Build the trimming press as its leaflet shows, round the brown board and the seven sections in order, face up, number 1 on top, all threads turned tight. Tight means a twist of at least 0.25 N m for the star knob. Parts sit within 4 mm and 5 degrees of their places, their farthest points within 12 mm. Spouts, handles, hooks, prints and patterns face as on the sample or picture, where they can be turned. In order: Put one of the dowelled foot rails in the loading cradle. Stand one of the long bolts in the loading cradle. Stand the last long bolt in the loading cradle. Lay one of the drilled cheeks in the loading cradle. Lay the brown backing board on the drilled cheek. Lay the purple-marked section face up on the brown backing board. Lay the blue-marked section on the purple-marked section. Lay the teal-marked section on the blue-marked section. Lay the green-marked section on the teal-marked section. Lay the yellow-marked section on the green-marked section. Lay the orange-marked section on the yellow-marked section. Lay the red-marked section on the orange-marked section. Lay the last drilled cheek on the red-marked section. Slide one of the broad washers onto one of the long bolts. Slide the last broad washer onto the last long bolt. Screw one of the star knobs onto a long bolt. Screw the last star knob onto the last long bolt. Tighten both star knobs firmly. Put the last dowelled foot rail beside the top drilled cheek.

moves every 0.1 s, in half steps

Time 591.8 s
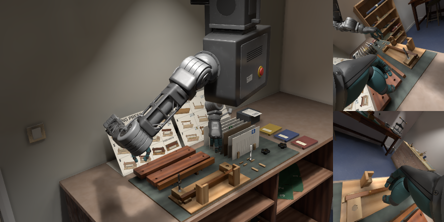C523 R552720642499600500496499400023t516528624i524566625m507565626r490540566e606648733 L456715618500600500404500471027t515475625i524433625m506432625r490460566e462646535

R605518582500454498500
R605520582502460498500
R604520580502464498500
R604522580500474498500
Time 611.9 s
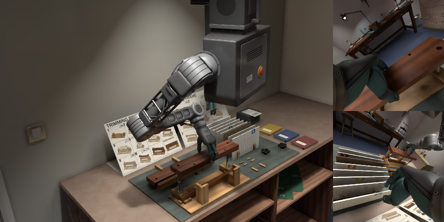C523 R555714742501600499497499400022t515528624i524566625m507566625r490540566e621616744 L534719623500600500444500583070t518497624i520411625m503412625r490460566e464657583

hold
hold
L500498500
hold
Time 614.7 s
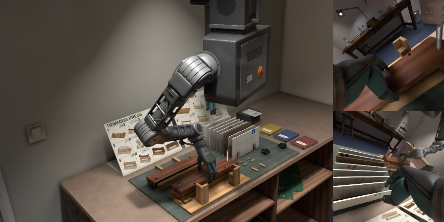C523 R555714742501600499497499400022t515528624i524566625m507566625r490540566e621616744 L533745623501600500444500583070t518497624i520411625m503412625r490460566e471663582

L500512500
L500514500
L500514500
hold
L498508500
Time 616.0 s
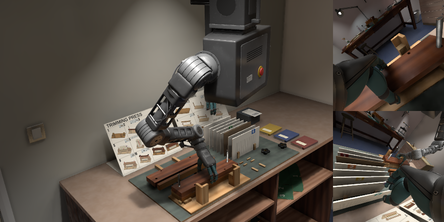C523 R555714742501600499497499400022t515528624i524566625m507566625r490540566e621616744 L534748623501600501444500583086t518505624i521403625m503405625r490460566e472664583

Lt497502500i502497500m503496500
Li502501500
Lt498498500
Lm501500500
Li501500500
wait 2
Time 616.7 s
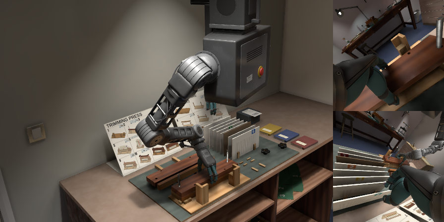C523 R555714742501600499497499400022t515528624i524566625m507566625r490540566e621616744 L534748623501600501444500583086t515504624i524403625m506403625r490460566e472664583

R511492491500490502500t500504500i500495500m500495500 L498478500500498500500e486490498
R525486477500478502500 L494456499500494500500
R550488453500464500500t500504500i500495500m500495500 L474446499500480500500
R572498432498456498500t500503500 L450450496500466500500
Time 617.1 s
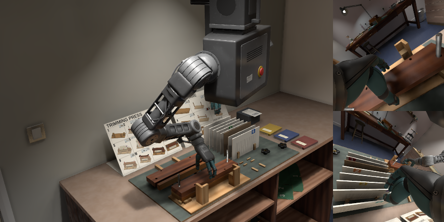C523 R562712736500600499515499401013t515532624i524560626m507560625r490540566e624614743 L530740623501600501437500577086t515504624i524403625m506403625r490460566e468661580

R588510415498452500500t500503499i499497499m500498499r500500499 L414450492500454500500
R595520412498450500500t500502500i500499500m500499500r501500500 L386446493500446500500
R590528416498450500500t500502500i500498500m500498500r500500499 L370446491498444500500
R583534423498454498500t500504499i500497499m500498499r500500497 L366448491498446500500
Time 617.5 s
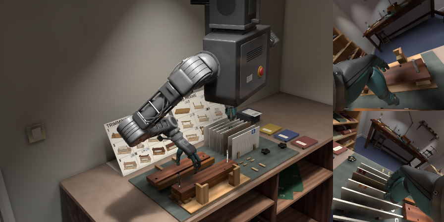C523 R580716719501600498548498412008t515535624i524558625m507558625r490540565e631610740 L508729621501600500413501549086t515504624i524403625m506403625r490460566e457651562

R561534445500462498500t500500501i500501500m500501500r500500501 L366450491500446500500
R536528466500472500500m500501501 L364452491500446500500
R514518485500484500500r500500502 L364456491500446500500
R506508497t500499500 L364460493500446500500e486446444
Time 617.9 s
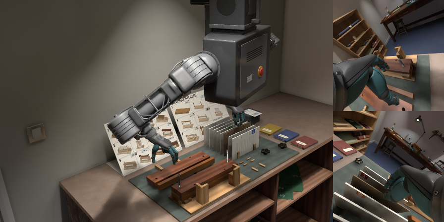C523 R587721712501600499562498422009t515535625i524559625m507559625r490540566e632612739 L484720619501600500402501518086t515504624i524403625m506403625r490460566e452639546

L368464491500444500500e491450453
R500500500 L378470492500444500500
L410486494500452500500
L444502496500464500500
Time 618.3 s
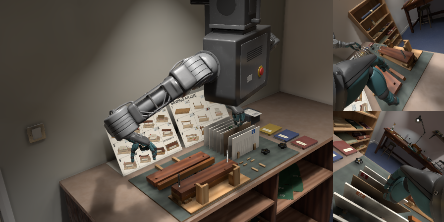C523 R587721712501600499562498422010t515534624i524559625m507559626r490540566e631612740 L458715618501600500403501477086t515504624i524403625m506403625r490460566e451631538

L476506499500478500500
L490502501
hold
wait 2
R498514502498500500500
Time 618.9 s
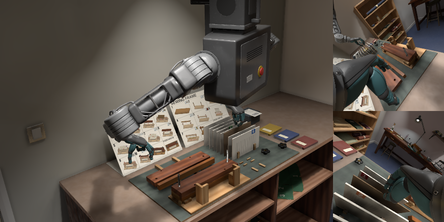C523 R587721712501600499562498422010t515534624i524559625m507559626r490540566e631612740 L456715618501600500404501471086t515504624i524403625m506403625r490460566e452631536

R498528502
R498532500e479516508
R502526500e483510506
R500514502
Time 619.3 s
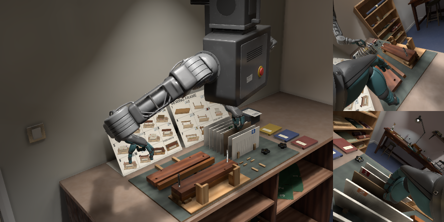C523 R587726713501600498562497422010t515534624i524559625m507559626r490540566e628615741 L456715618501600500404501471086t515504624i524403625m506403625r490460566e452631536

hold
hold
hold
Rt500505500i500495500m500494500
hold
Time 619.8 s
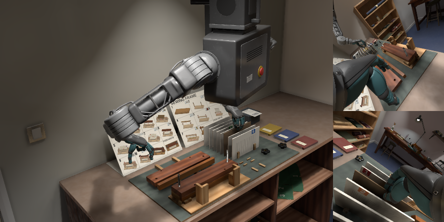C523 R587727713502600498562497422008t515535624i524559626m507558626r490540566e628615741 L456715618501600500404501471086t515504624i524403625m506403625r490460566e452631537

Rt500505500i500494500m500494500
Rt500505500i500494500m500496500
R500490500t500504498i499499499m499497498
R500470500t501510496i498497498m499495497r500500498
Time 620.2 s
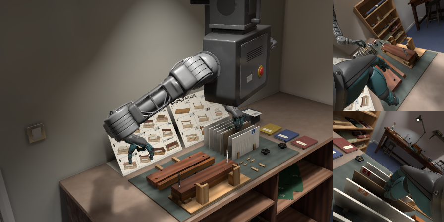C523 R587727713502600498562497422000t515538625i524553626m507553626r490540566e628615741 L456715618501600500404501471086t515504624i524403625m506403625r490460566e452631537

R498448500t502516493i498494496m499493495r500500497
R498432500502500500500t502517494m499492496r500500497
R493434493i499493497r500500497
R482450484r500500497
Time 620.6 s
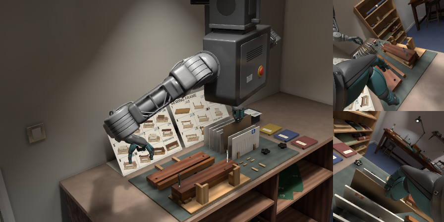C523 R587714712501600499562498422000t515541624i524553625m506553625r490540562e633608739 L456715618501600500404501471086t515504624i524403625m506403625r490460566e452631537

R457470467t502515494r500500497
R429486448500500502500m500491495r500500497
R407496429
R396500420r500501497
